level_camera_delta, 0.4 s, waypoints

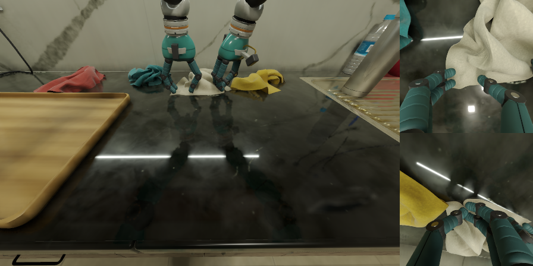R 75 182 444, -17 97 18, -83 -5 -55, 0, tips 0 -5 146, 12 6 147, -12 3 147. L -57 184 428, 0 100 9, 99 1 -11, 40, tips 0 29 145, 12 -28 147, -12 -28 146. Base. Head 0 42. Camera 1052, 0 67 74, 100 0 0

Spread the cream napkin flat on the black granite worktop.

R501503500500500500500t500523487i500483492m500480490 L504503500500500499490t500495500i500505500m500505500 B500500500
